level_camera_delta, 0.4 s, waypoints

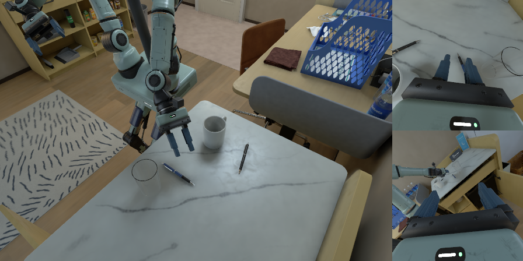R -537 389 774, 60 25 -76, -78 39 -49, 94. L -47 558 410, 34 61 -71, -90 1 -43, 36. Camera 653, -1 75 66, 100 2 0

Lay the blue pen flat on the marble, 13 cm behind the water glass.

R500500500 L445525512497476499500
